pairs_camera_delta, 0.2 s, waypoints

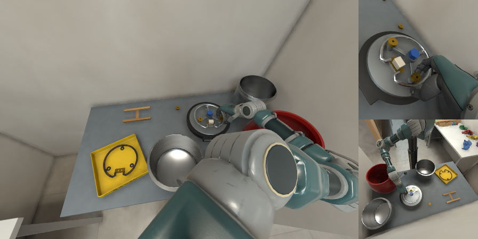R 250 -3 768, 1 56 83, -48 -72 49, 38, tips 15 21 124, 23 75 126, 6 72 125, -10 41 65, -22 39 60. Base. Head -48 56. Camera 734, 0 -56 -83

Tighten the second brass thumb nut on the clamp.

position x=-2 y=-1 z=+0 rotation rx=-0.1 ry=-12.2 rz=-17.6 grip=-1 thumb thumb_x=+0 thumb_y=+0 thumb_z=+0 index index_x=+1 index_y=-2 index_z=-1 middle middle_x=+0 middle_y=-1 middle_z=+0 ring ring_x=+0 ring_y=+0 ring_z=+0 little little_x=+0 little_y=+0 little_z=+0 | base forward=+0 left=+0 turn_left=+0.0 | head pan=+0.1 tilt=+0.0
